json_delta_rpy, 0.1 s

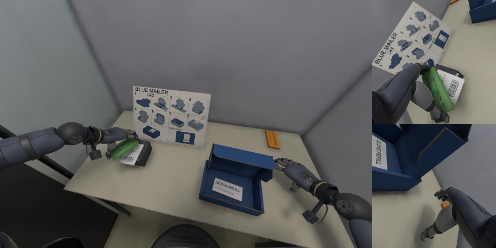R 385 -401 67, 34 -10 -93, 83 49 25, 96, tips 15 -12 123, 21 106 124, 4 106 125, -13 106 122, -28 104 102. L 456 306 128, 6 7 -100, -74 67 0, 96, tips 17 22 118, 20 -115 118, 4 -114 122, -13 -113 118, -28 -107 101. Base. Camera 130 4 648, 69 4 -73, 5 -100 0

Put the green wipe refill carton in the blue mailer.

{"left": {"position": {"x": -9.6, "y": -22.1, "z": 0.4}, "rotation": {"roll": -0.1, "pitch": -0.4, "yaw": -2.6}, "thumb": {"thumb_x": -1.0, "thumb_y": -0.4, "thumb_z": 0.1}, "index": {"index_x": 1.2, "index_y": 0.7, "index_z": 0.6}, "ring": {"ring_x": 0.6, "ring_y": 1.1, "ring_z": 0.3}}}
